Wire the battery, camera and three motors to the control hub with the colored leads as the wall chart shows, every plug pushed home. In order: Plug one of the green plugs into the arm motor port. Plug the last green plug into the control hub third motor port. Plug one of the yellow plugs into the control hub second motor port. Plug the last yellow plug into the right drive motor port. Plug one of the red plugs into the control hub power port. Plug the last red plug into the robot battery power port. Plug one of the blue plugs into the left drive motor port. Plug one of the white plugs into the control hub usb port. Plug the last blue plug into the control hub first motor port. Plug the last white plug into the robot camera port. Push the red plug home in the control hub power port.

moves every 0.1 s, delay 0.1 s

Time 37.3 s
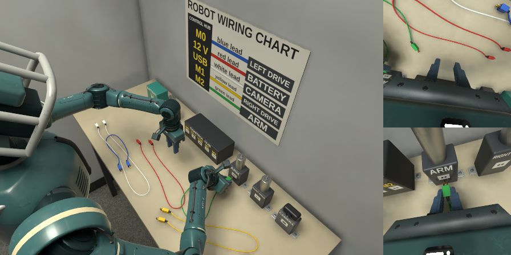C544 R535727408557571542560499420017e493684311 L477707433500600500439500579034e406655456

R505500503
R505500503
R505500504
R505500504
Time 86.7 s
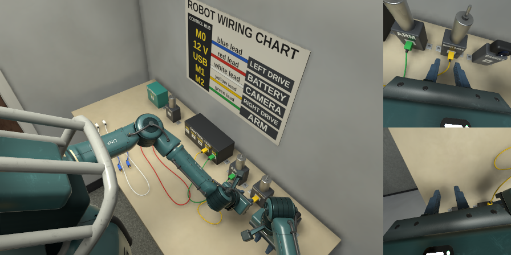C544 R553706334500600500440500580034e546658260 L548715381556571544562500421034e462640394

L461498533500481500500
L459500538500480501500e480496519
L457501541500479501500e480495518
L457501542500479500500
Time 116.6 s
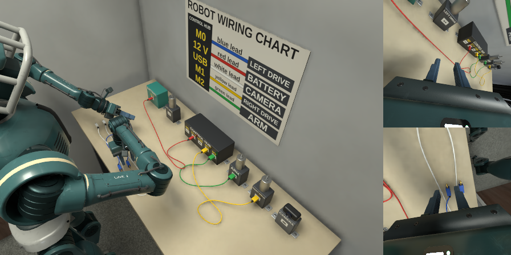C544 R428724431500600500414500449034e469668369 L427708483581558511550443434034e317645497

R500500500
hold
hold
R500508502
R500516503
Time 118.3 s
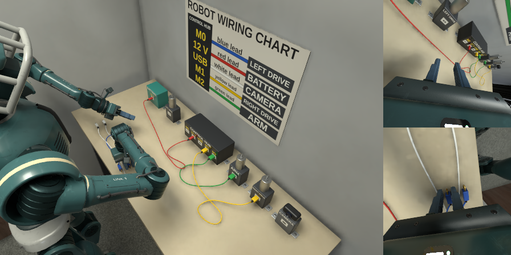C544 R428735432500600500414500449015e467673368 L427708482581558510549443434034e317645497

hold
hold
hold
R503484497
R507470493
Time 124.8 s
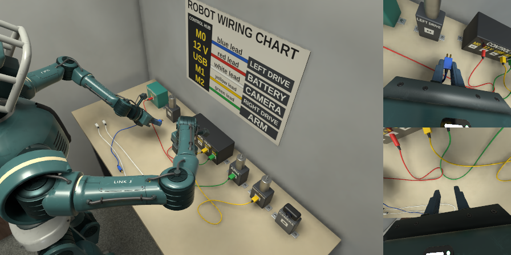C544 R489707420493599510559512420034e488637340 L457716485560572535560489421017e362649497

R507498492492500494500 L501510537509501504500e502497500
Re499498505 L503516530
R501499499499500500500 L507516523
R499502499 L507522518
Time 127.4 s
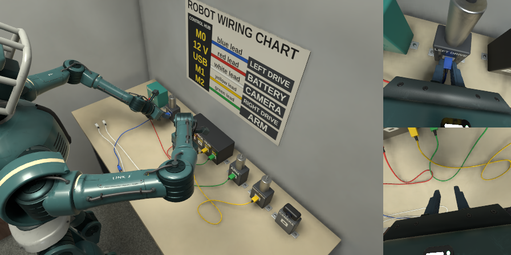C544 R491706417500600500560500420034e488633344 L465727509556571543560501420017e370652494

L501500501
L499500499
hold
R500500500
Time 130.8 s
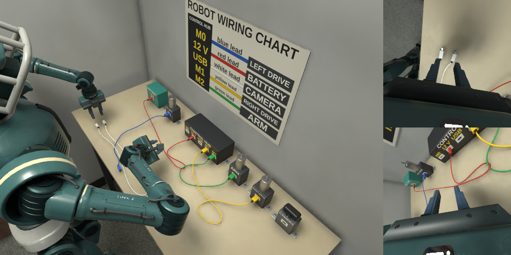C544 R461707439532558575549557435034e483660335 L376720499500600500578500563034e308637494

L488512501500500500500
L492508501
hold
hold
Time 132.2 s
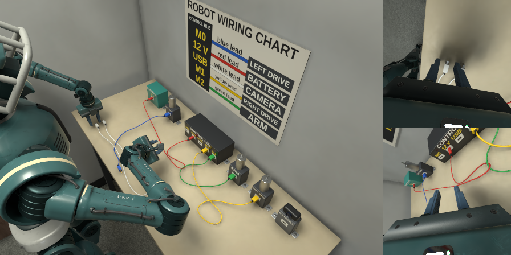C544 R462707439532558575549557435034e483660335 L372733499500600500577500563034e308639494

hold
hold
L500500500500500500466
hold
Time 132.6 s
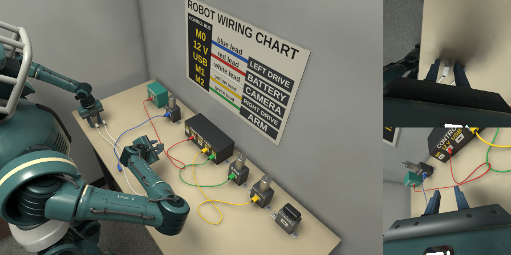C544 R462707439532558575549557435034e483660335 L372735499500600500577500563034e309640494

hold
hold
hold
hold
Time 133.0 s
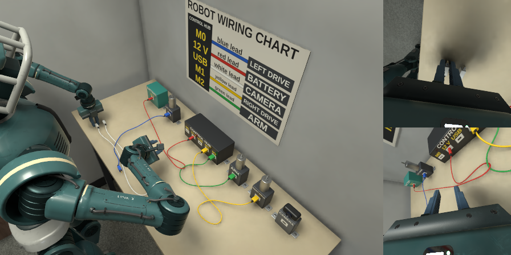C544 R462707439532558575549557435034e483660335 L372735499500600500577500563011e309640494

hold
hold
L503485496
L508471491
L515467488
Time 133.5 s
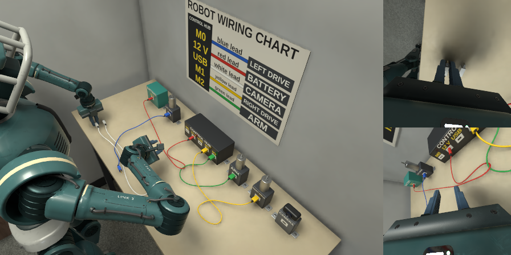C544 R462707439532558575549557435034e483660335 L373731498500600500577500563011e308640494

L520473486501503499500
L529480484503511494500
L537485482506520490500
L543491479507524488500e519502508
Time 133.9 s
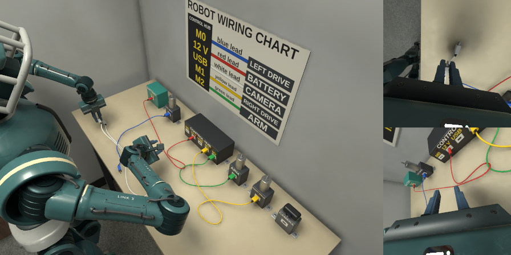C544 R462707439532558575549557435034e483660335 L381721493504600502581496558011e309638494

L548495477506525486500
L551496476504525486500
L551497474503525485500
L551496474502524485500
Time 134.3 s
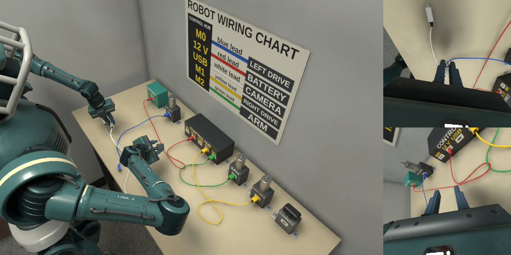C544 R462707439532558575549557435034e483661335 L400719484523597506594476526011e318641498

L551496474501524485500
L551496473499524485500
L550496473498525485500
L549495472496525485500
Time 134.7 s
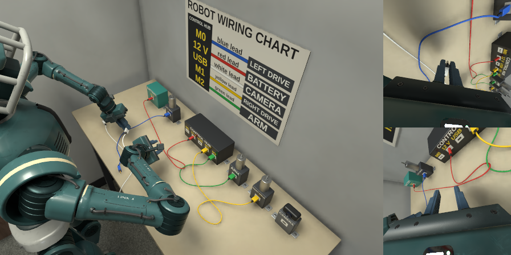C544 R462707439532558575549557435034e483661335 L424717472546589494588454489011e330645500

L549495471495524486500e534505501
L549495471494524486500
L548495472493524486500
L546496472492524488500
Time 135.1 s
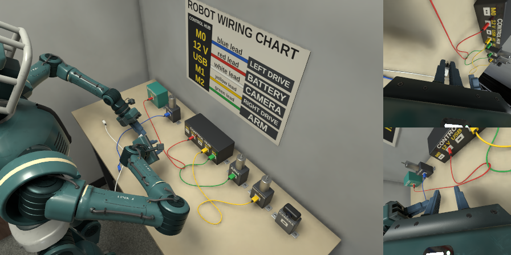C544 R462707439532558575549557435034e483661335 L444715460556577470568436464011e344648501

L545496472491524489500
L541495474491522490500
L534496478492518491500
L524496483494514493500
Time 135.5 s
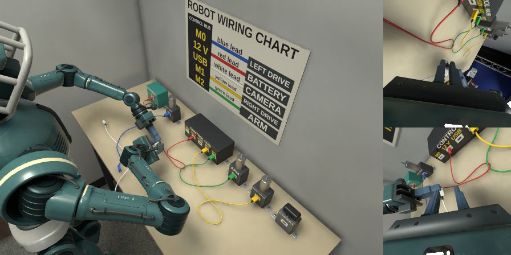C544 R462707439532558575549557435034e483661335 L462713449553563443544422455011e360657496

L515498489496509496500
L507499495498504498500
hold
L500500500
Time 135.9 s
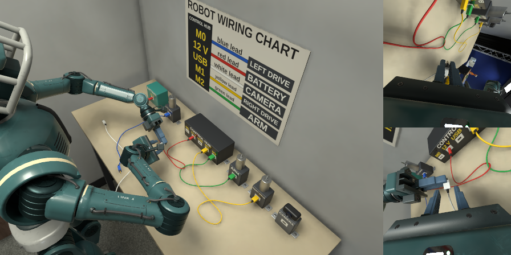C544 R462707439532558575549557435034e483661335 L468712446549557435535418454011e368664490

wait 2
R501504505
R503509510
R504510511499499500500
R504509510
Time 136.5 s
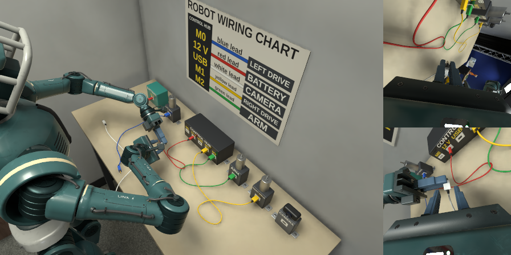C544 R462709441532558575549557435034e483661337 L468712446549557435535418454011e368664490

R503507510
R503507509
R503504505
hold
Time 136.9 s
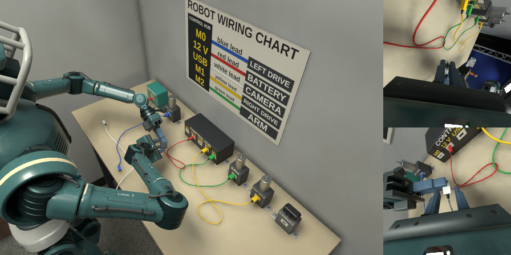C544 R464712445531559575550557434034e482663340 L468712446549557435535418454011e368664490

hold
R500500500500500500466
hold
hold
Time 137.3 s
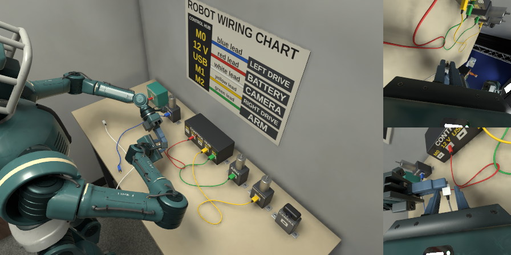C544 R464713445531559575550557435034e482663340 L468712446549557435535418454011e368664490

hold
hold
hold
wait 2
L500500500500500500515
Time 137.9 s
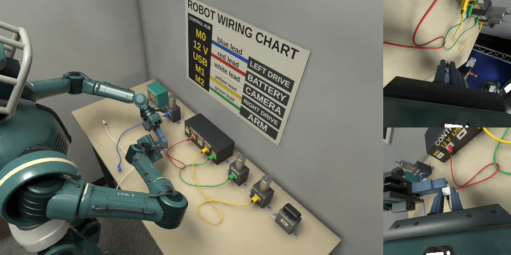C544 R464713445531559575550557434017e482663341 L468712446549557435535418454011e368664491

hold
hold
hold
L500499501
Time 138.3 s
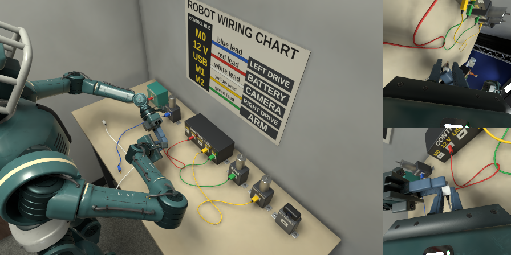C544 R464713445531559575550557435017e482663341 L468712446549557435535418454026e368664491

L494493508
R502500500499500499500 L487486518501500500508e486487511
R518504503490500494500 L482486525507501505500
R536507507478500488500 L480491528515501511500
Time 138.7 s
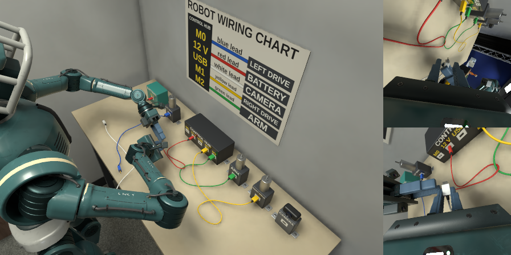C544 R465713445532560574551555434017e482662341 L464708450549559436535419453034e365662493

R547508509472500483500 L479497529522500516500
R547507508473500481500 L478500531526500520500
R541508507479500482500 L477501532529500522500e517461502
R536510506485500485500 L477500532530500522500e521463498
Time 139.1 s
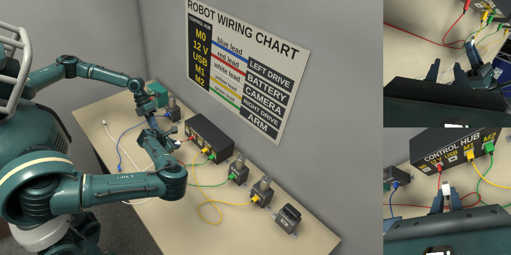C544 R483716449549572549559514421017e483652355 L455707462531586459552448432034e365647497

R530514505492500491500 L479499529527500519500e519469496
R525516505 L482499526523500517500
R520519505 L487499519517501513500
R518519504 L491498513512501509500
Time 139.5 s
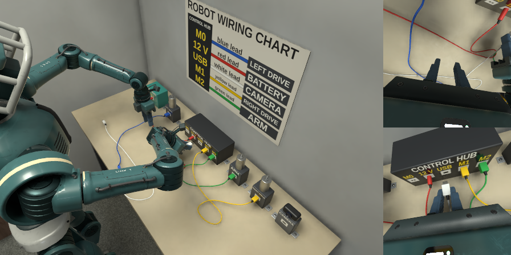C544 R495722452557571542560500420017e480652362 L447707474506600492560490421034e372635496

R511513503 L495499507506500505500
R504504501
hold
hold
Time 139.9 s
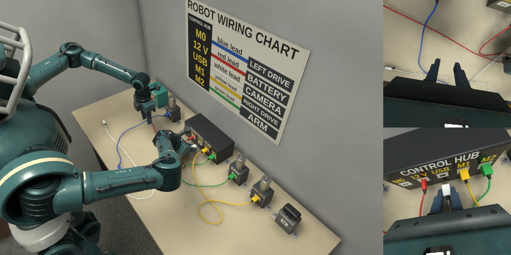C544 R499726453557571542560500420017e479654363 L445707476500600500560500420034e375632495

hold
R502501503
R504501505500499500500
R505500506
R505499506
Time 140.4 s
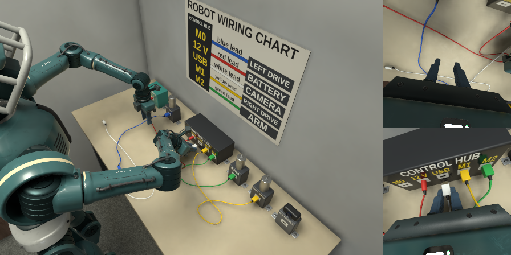C544 R500727454557571543560500420017e479655364 L445707476500600500560500420034e375632495

R504499505
R504500504
R504500503
R504500503
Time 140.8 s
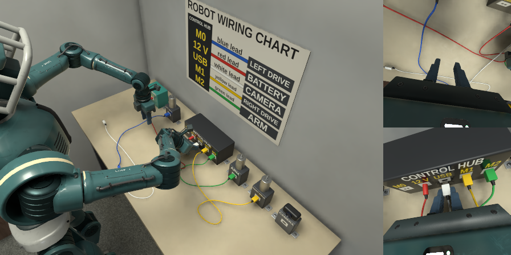C544 R502726456556571543561500420017e478655365 L445707476500600500560500420034e375632495

R505500503
R506501504
R507501505
R508501506
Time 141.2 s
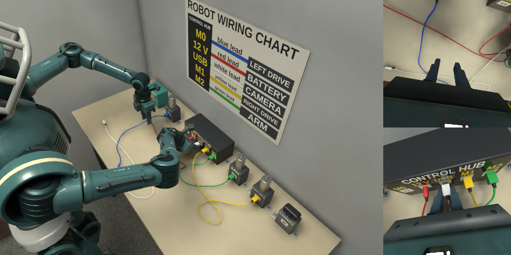C544 R503726457556571543561500420017e477655366 L445707476500600500560500420034e375632495

R509501506
R510501507
R505501504
R503501502
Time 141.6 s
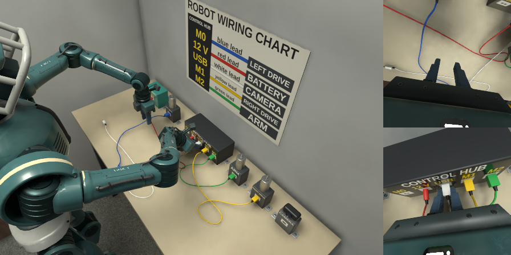C544 R504726458556571543560500420017e477655367 L445706476500600500560500420034e375632495

R501501501
R499501499
hold
hold
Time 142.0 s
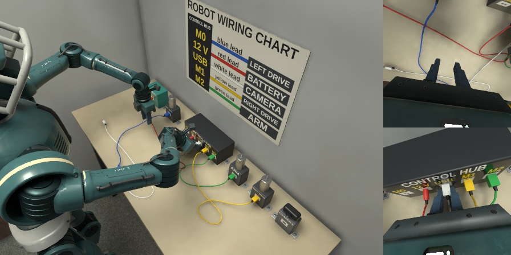C544 R504726458557571543560500420017e477655367 L445707476500600500560500420034e375632495

hold
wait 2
R499500499500500500517
hold
hold
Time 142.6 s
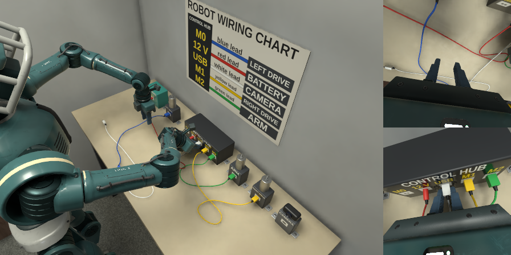C544 R504727458557570543561500420022e477655367 L445707476500600500560500420034e375632495

hold
hold
hold
R496494497 L495502491500493500500
R489484492 L487505475500480500500
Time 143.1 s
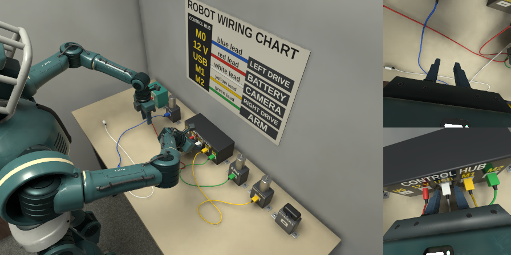C544 R504726457557570543561500420034e477655366 L445707476500600500560500420034e375632495

R484475487 L480508463501470500500
R482473485 L478509459501466500500e499500501
R481477481501500501500e511484481 L478509459500465500500e501501498
R480481476503500504500 L479508459500465499500e504503498
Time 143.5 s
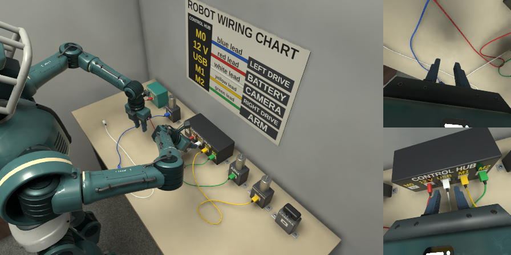C544 R498718453557570543561500420034e481650361 L438710463500600500585500447034e374633495

R479484470508500509500 L479508458500465500500e505506498
R477488465513501514500 L478509458499465500500e509508495
R477492460517501517500 L479509459499465500500
R476494457520501517500 L480511462500465500500
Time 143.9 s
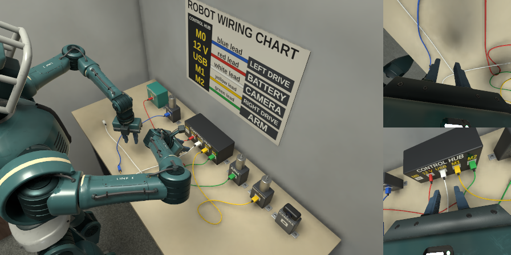C544 R490711443551571549560512421034e486647346 L430713448500600500599500488034e376635494

R477494458520501514500 L482513465500471500500
R479494462518501511500 L483515468500480500500
R485495471515501508500 L485518473500489500500
R490497480511501506500 L487521477
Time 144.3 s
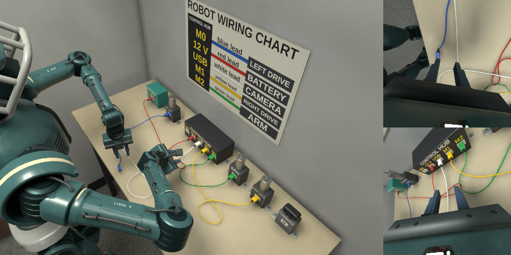C544 R480708424535564569553547429034e485651319 L422718431500600500594499533034e382641491

R494499489506500503500 L491517483
R497500495 L496509491
hold
R500500500500500500500
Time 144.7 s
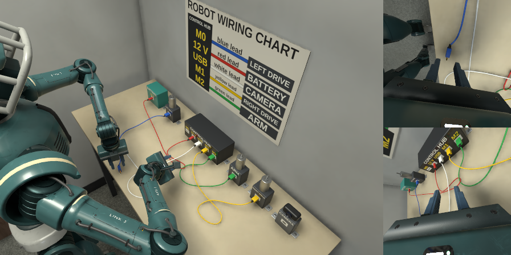C544 R477707418532558575549557434034e482652309 L418725424500600500593500537034e385647487

hold
hold
L501508500
L501516500
L500519499
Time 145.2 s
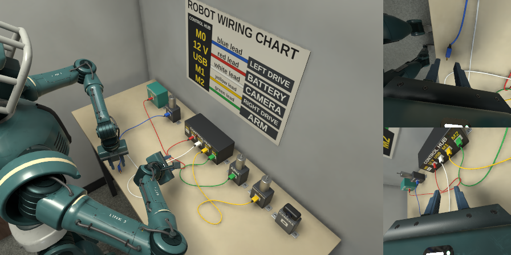C544 R477707418532558575549557434034e482652309 L418726424500600500593500537034e385648487

L500516499500499500500
L500515500e501507497
L500514500e501505498
L500509500
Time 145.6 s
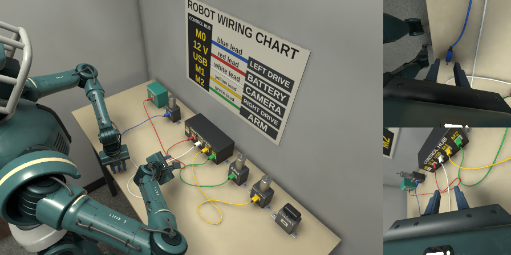C544 R477707418532558575549557434034e482652309 L418733424500600500593500538034e385652486

hold
hold
L500499500500500500466
hold
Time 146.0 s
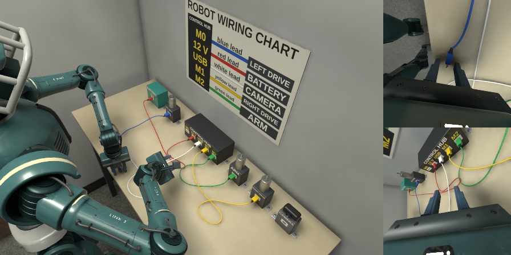C544 R477707418532558575549557434034e482652309 L418736424500600500593500538034e386653485

hold
hold
hold
hold
